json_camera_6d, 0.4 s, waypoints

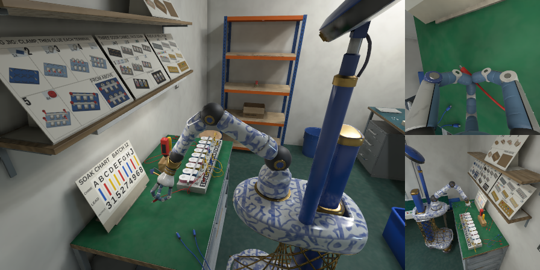R -229 331 1101, -40 91 8, 66 23 71, 2, tips 0 -9 129, 9 2 132, -9 2 132. Base. Camera 837, 0 -90 -43
{"arm": {"position": [-0.229, 0.331, 1.101], "rotation": [-0.634, -0.335, 0.697, 0.664, 0.227, 0.713], "gripper": 0.002, "thumb": [0.000, -0.009, 0.129], "index": [0.009, 0.002, 0.132], "middle": [-0.009, 0.002, 0.132]}, "base": [0.000, 0.000, 0.000]}

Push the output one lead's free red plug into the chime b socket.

{"arm": {"position": [-0.188, 0.225, 1.063], "rotation": [-0.828, -0.423, 0.369, 0.352, 0.122, 0.928], "gripper": 0.000, "thumb": [0.000, -0.008, 0.128], "index": [-0.002, -0.001, 0.125], "middle": [0.002, -0.001, 0.125]}, "base": [0.000, 0.000, 0.000]}
